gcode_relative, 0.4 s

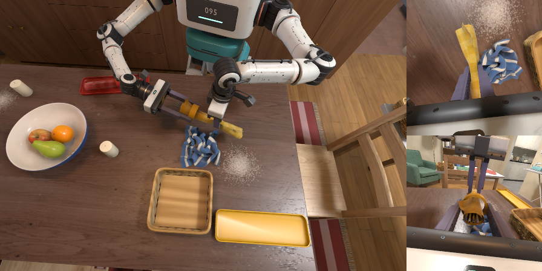R 492 51 143, 0 98 -19, 100 0 0, 59. L 491 156 126, 0 0 -100, 100 -2 0, 18. Base. Camera 845 215 754, -41 -13 -90, -34 94 2

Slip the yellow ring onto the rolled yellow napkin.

T1 G91 G1 X0.0 Y15.4 Z-2.0 A0.0 B0.0 C0.0 S53.7
T2 G91 G1 X0.0 Y0.0 Z0.0 A0.0 B0.0 C0.0 S12.4
